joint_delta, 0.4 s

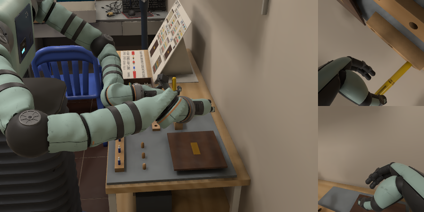R joints 41 65 -37 89 119 -39 35, 569 -235 178, 0 82 -57, 100 0 0, 30, tips 13 18 105, 20 60 105, 5 61 106. L joints 60 11 -82 83 10 -122 53, 535 19 118, 64 76 -1, -76 64 0, 44, tips 13 -11 105, 20 -67 106, 5 -68 105. Torso joints 285. Base. Camera 392 -1082 661, 8 87 -48, 100 -9 0

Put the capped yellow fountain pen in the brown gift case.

R501500498502496502504500t500499500i500501500m500501500 L499503501505500499498499t500500500i500500500m500500500 B500500500
